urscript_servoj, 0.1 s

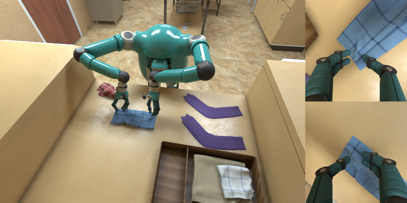R joints 94 67 -85 128 65 -83 -49, 440 -210 41, 33 -17 -93, -65 68 -36, 27, tips 0 -22 145, 12 21 146, -12 21 147. L joints 111 36 -98 122 -123 79 -18, 434 9 44, 52 0 -85, -60 -71 -37, 27, tips 0 23 146, 12 -21 147, -12 -21 147. Torso joints 459. Base. Camera 1015 179 878, -62 -17 -77, -21 98 -5
servoj([1.6419, 1.1752, -1.4910, 2.2397, 1.1357, -1.4517, -0.8599]) # right
rq_move(201) # right
set_thumb([0.000, -0.022, 0.145]) # right
set_index([0.012, 0.021, 0.146]) # right
set_middle([-0.012, 0.021, 0.147]) # right
servoj([1.9340, 0.6293, -1.7048, 2.1283, -2.1404, 1.3702, -0.3058]) # left
rq_move(201) # left
set_thumb([0.000, 0.023, 0.146]) # left
set_index([0.012, -0.021, 0.147]) # left
set_middle([-0.012, -0.021, 0.147]) # left
set_torso([0.459])
set_base([0.000, 0.000, 0.0000])

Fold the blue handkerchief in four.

servoj([1.6383, 1.1899, -1.4828, 2.2541, 1.1670, -1.4452, -0.8657]) # right
rq_move(187) # right
set_thumb([0.000, -0.026, 0.145]) # right
set_index([0.012, 0.025, 0.146]) # right
set_middle([-0.012, 0.025, 0.147]) # right
servoj([1.9333, 0.6322, -1.6923, 2.1322, -2.1023, 1.3659, -0.3175]) # left
rq_move(186) # left
set_thumb([0.000, 0.026, 0.146]) # left
set_index([0.012, -0.025, 0.147]) # left
set_middle([-0.012, -0.025, 0.147]) # left
